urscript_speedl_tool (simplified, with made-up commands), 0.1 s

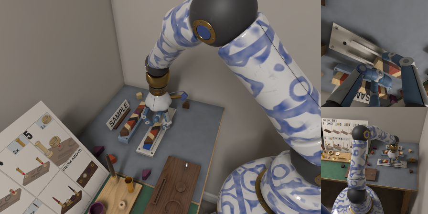R -17 573 545, -1 100 0, -38 0 -92, 41, tips 0 28 102, 25 14 147, -25 14 146. Base. Camera 606, -1 67 74, 100 2 0

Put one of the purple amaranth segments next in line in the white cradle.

speedl(in_tool([0.000, 0.013, -0.062, 0.00, 0.00, 0.00]), a=5)
rq_move(182)
set_thumb([0.000, 0.000, 0.000])
set_index([0.000, 0.000, 0.000])
set_middle([0.000, 0.000, 0.000])
set_base([0.000, 0.000, 0.00])
